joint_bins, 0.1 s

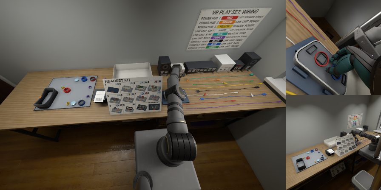R joints 6 87 -47 28 33 108 153, 491 -180 839, -1 0 -100, -100 0 1, 19, tips 13 23 105, 18 55 105, 4 54 103. Torso joints 577. Base. Head -5 55. Camera 10 153 1539, 57 -5 -82, -9 -100 0

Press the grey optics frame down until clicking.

126 126 128 133 128 125 127 72 128 128 128 128 128 128 128 129 129 128 128 128 128 128 128
